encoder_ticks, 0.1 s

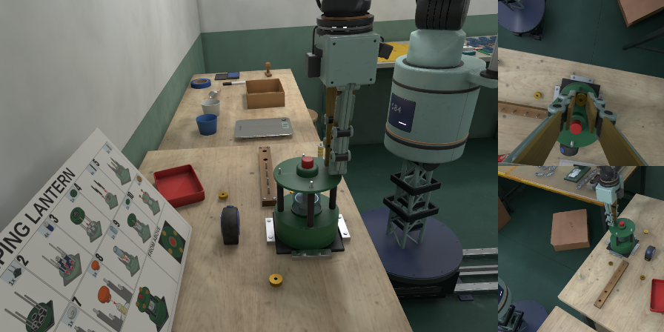R joints -35 41 95 0 44 -129, 703 466 181, 0 0 -100, 28 96 0, 23. Torso joints 233. Base. Camera 1049 998 525, -26 -83 -49, -94 33 -6
1654,2511,3130,2051,2550,580,23,233,0,0,2048

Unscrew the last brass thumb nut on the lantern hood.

1654,2510,3129,2051,2552,358,33,233,0,0,2048
